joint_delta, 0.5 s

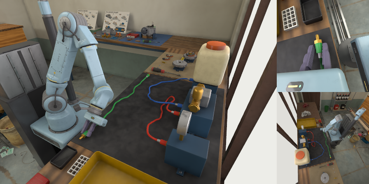R joints -53 22 -45 145 142 -53 161, 335 -73 869, -4 -77 -63, -100 5 0, 23. Torso joints 394. Base. Camera 787 -388 1405, -40 73 -55, 88 47 -1

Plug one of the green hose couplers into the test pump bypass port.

R499504499500494506507478 B500500500
